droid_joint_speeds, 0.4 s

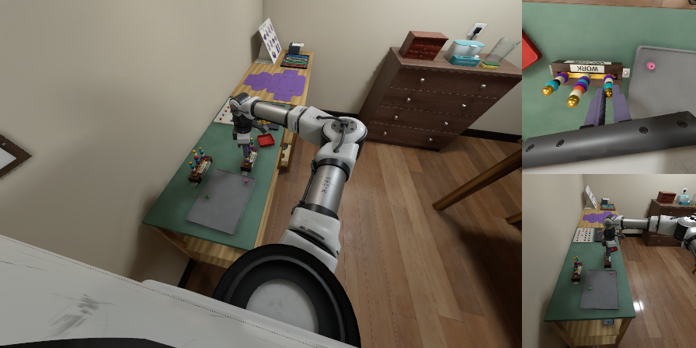R joints 19 96 -100 86 -83 81 140, 769 228 112, 0 0 -100, -96 -28 0, 13. Torso joints 637. Base. Camera 243 19 661, 60 16 -79, 25 -97 0

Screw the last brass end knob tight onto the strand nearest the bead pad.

[-0.01, 0.03, -0.03, 0.00, 0.03, -0.03, 0.85, 0.75, 0.000, 0.000, 0.000, 0.000]
